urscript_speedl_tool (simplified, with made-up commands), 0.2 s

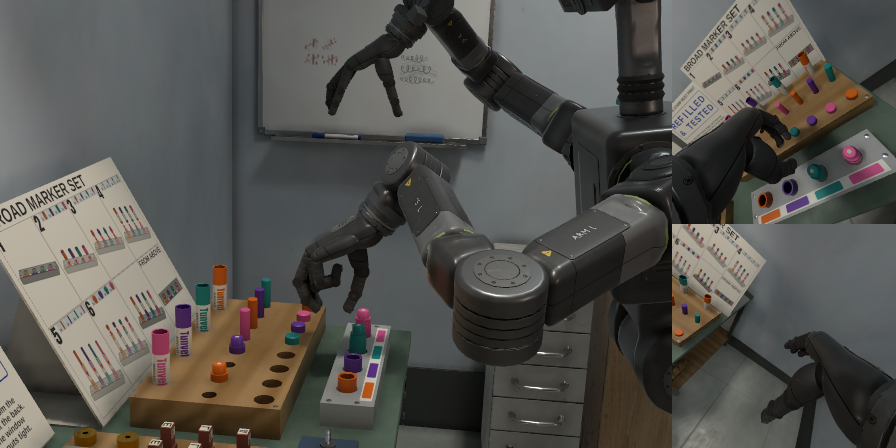R 57 188 1593, 0 100 0, -100 0 8, 96, tips 15 -12 123, 21 106 124, 4 106 125, -13 107 122, -28 104 102. L 6 413 1184, -2 100 1, 99 2 -13, 30, tips 15 -24 124, 24 -70 126, 6 -70 125, -10 -40 61, -22 -39 55. Base. Camera 481, 1 24 97, 100 -3 0

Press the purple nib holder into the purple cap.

right: speedl(in_tool([0.001, 0.002, 0.001, 0.00, 0.00, 0.00]), a=5)
right: rq_move(0)
right: set_thumb([0.000, 0.000, 0.000])
right: set_index([0.000, 0.000, 0.000])
right: set_middle([0.000, 0.000, 0.000])
right: set_ring([0.000, 0.000, 0.000])
right: set_little([0.000, 0.000, 0.000])
left: speedl(in_tool([-0.075, -0.225, -0.016, -0.04, -0.01, -0.01]), a=5)
left: rq_move(174)
left: set_thumb([0.000, 0.000, 0.000])
left: set_index([0.000, 0.000, 0.000])
left: set_middle([0.000, 0.000, 0.000])
left: set_ring([0.000, 0.002, 0.007])
left: set_little([0.004, 0.001, 0.010])
set_base([0.000, 0.000, 0.00])
